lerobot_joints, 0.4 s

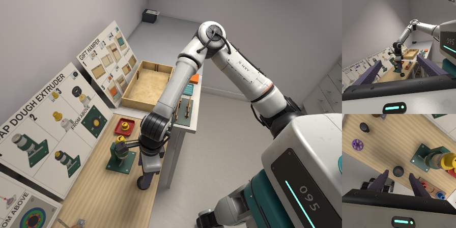R joints -54 140 43 109 -75 58 53, 463 -224 84, 11 1 -99, 4 -100 0, 74. L joints 11 61 8 136 129 -49 138, 347 102 348, 22 -97 -7, -97 -21 -10, 128. Torso joints 367. Base. Camera 497 73 721, -21 -65 -73, -98 19 12
{"right_j1.pos": -53.9, "right_j2.pos": 140.1, "right_j3.pos": 42.9, "right_j4.pos": 109.4, "right_j5.pos": -74.6, "right_j6.pos": 58.4, "right_j7.pos": 53.3, "right_grip.pos": 58, "left_j1.pos": 11.4, "left_j2.pos": 61.2, "left_j3.pos": 8.1, "left_j4.pos": 136.0, "left_j5.pos": 128.5, "left_j6.pos": -48.9, "left_j7.pos": 137.8, "left_grip.pos": 100, "t1.pos": 366.7, "forward.pos": 0.0, "left.pos": 0.0, "turn_left.pos": 0.0}

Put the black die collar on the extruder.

{"right_j1.pos": -59.9, "right_j2.pos": 143.3, "right_j3.pos": 43.3, "right_j4.pos": 103.3, "right_j5.pos": -70.4, "right_j6.pos": 59.3, "right_j7.pos": 49.8, "right_grip.pos": 58, "left_j1.pos": 11.3, "left_j2.pos": 61.1, "left_j3.pos": 8.1, "left_j4.pos": 135.9, "left_j5.pos": 128.6, "left_j6.pos": -49.0, "left_j7.pos": 137.7, "left_grip.pos": 100, "t1.pos": 367.0, "forward.pos": 0.1, "left.pos": -0.1, "turn_left.pos": 0.0}
